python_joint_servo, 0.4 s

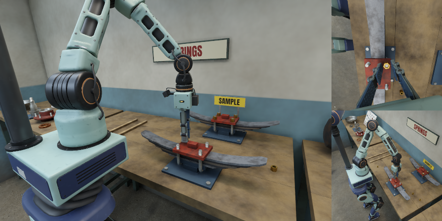R joints -18 29 -55 130 39 39 10, 342 -179 126, 0 0 -100, 96 26 0, 30. Torso joints 380. Base. Camera -233 -484 431, 79 54 -29, 55 -83 -6
arm.servo_j([-0.317, 0.508, -0.962, 2.266, 0.677, 0.684, 0.167])
arm.gripper.move(0.030)
torso.move(0.380)
base.move(0.000, 0.000, 0.000)

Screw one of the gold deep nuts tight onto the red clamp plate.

arm.servo_j([-0.141, 0.420, -0.745, 2.263, 0.487, 0.625, -0.554])
